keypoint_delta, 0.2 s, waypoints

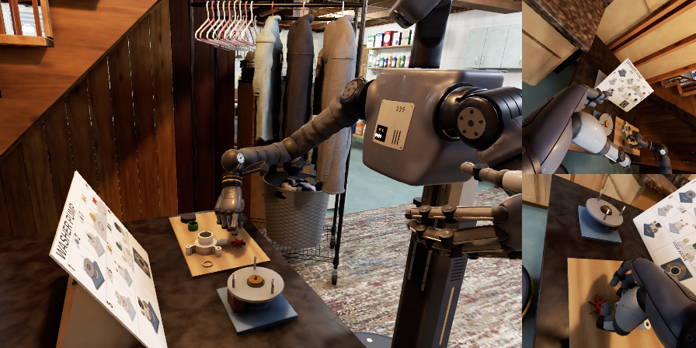R -52 458 903, 15 99 -3, -16 -1 -99, 18, tips 17 24 106, 17 70 107, 6 43 75, -10 40 66, -21 40 60. L 236 138 398, -50 11 86, 76 -41 50, 96, tips 15 12 123, 21 -106 124, 4 -106 125, -13 -107 122, -28 -104 102. Base. Camera 1281, 1 29 96, 100 -3 0

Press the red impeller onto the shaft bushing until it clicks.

R515514503466502512469503503t500499500i500500500m500500500r500500500l500500499 L500500500500500499500500499t500500500 B500500500
